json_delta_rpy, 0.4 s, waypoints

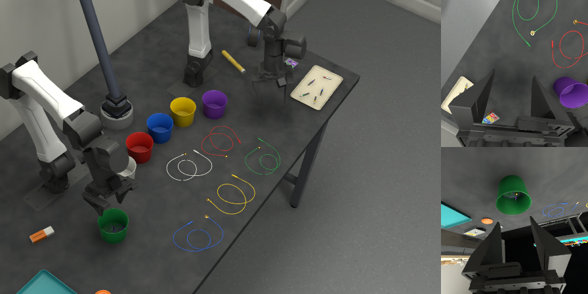R 281 -308 115, 47 -6 -88, 12 99 0, 59. L 365 308 115, 22 -11 -97, -79 -60 -11, 75. Camera 981 -938 1457, -35 56 -76, 78 62 10

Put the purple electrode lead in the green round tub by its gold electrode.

{"right": {"position": {"x": -18.5, "y": 2.7, "z": 41.4}, "rotation": {"roll": -0.2, "pitch": -0.9, "yaw": 0.1}}}
